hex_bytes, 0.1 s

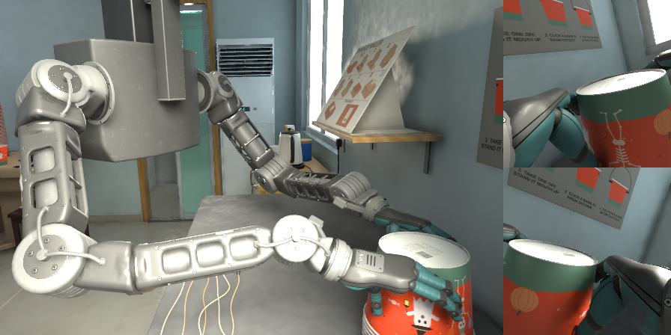R 251 338 483, 55 83 11, 76 -45 -46, 96, tips 15 -13 123, 21 107 124, 4 106 125, -13 107 122. L 326 342 604, 15 83 -53, -76 44 48, 96, tips 15 13 123, 21 -105 124, 4 -106 125, -13 -107 122. Base. Camera 453, -1 21 98, 100 2 0

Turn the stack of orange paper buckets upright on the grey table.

8008008008008008000008008008008008008008008008008008008008008008008008008000008008008008008008008008008008008008007F37FD827
